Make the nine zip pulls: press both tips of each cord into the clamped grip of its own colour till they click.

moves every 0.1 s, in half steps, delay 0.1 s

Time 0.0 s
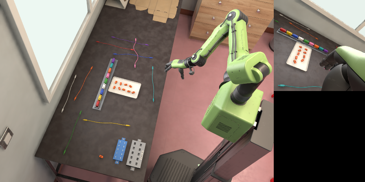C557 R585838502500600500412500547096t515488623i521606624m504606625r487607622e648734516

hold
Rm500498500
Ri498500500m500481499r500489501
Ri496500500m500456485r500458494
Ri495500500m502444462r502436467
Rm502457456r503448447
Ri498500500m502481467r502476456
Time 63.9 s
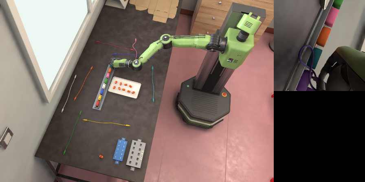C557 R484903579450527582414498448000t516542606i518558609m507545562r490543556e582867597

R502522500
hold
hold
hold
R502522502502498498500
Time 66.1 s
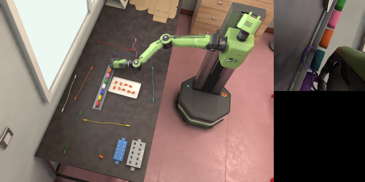C557 R483905579448528581416499446000t515540605i518558608m507544567r490542559e583867597

Rt502487502i499508500m500500502r500499505
Rt500494501i499507501m500500502r500500503
Rt500499500m500500504r500500501
Ri500499500
Rt500506498i501493498m500500501r500500498
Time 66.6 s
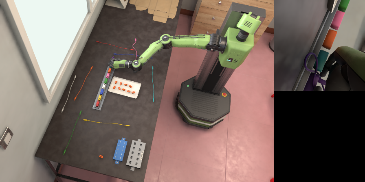C557 R483907579448528581416500446012t518529606i517567607m507543573r490541566e583867597

Rt501511495i502488495m500500497r500500497
Rt500502500i500499500m500500501r500499500
Rt499496502i499504503r500500502
Rt500493503i499506503r500500502
Ri500503501
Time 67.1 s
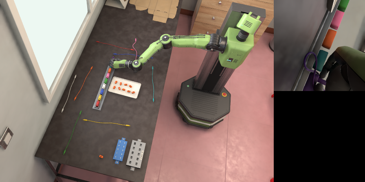C557 R483906579448528581416500446006t517532606i518563607m507543574r490540566e583867597

hold
R502498498i500499500
R510488483500502500500t499500500
R520474464500504500500
R527460453494510501500
R529450451486514501500
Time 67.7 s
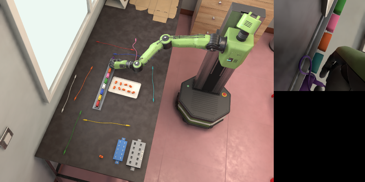C557 R486904576449528582415500447010t517529606i518564608m507543575r490540566e583867597

R533458446476514502500
R538472440470512503500
R538488442468508501500
R535500448470506501500
R530504459474506503500
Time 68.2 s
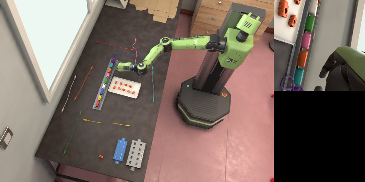C557 R495896560458545578410488458010t517529606i518564608m507543575r490540566e582870591

R525508467478504502500e503520490
R512502481488502501500
R505498493496500500500
hold
hold
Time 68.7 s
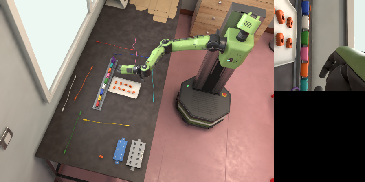C557 R500897553459557571409480463010t517529606i518564608m507543575r490540566e583872589

hold
hold
hold
R500498500
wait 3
B497500500
B489500498
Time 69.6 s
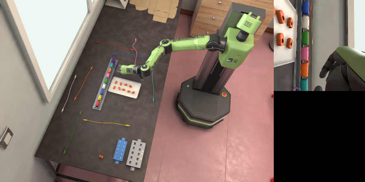C557 R500897553459557571409481463010t517529606i518564608m507543575r490540566e583872589

B476500496
B462500494
B451500492
B443501491
B439501490
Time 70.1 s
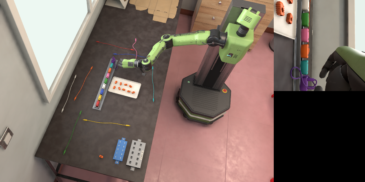C557 R503897570460557572408481465010t517529606i518564608m507543575r490540566e587872606

B438500491
B440500492
B445500491
B454500491
B465500494
